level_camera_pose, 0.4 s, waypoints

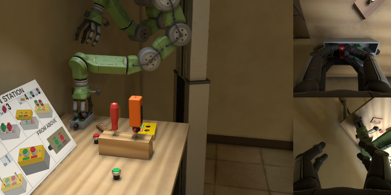R -298 225 1573, -37 88 -29, 65 3 -76, 84, tips 18 -50 147, 18 50 147, -18 50 147, -18 -50 147. L -294 548 1396, 0 100 0, -25 0 -97, 10, tips 19 12 146, 18 -14 146, -18 -13 147, -18 13 147. Base. Camera 579, 0 31 95, 100 0 0
R425556643463588471565503424084t500500500i500500500m500500500r500500500 L427637599500600500475500403010t500500500i500500500m500500500r500500500 B500500500

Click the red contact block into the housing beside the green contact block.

R425556643463588471565502424084t500501500i500501500m500501500r500499500 L427638599500600500474500403016t500502499i500497499m500498499r500502499
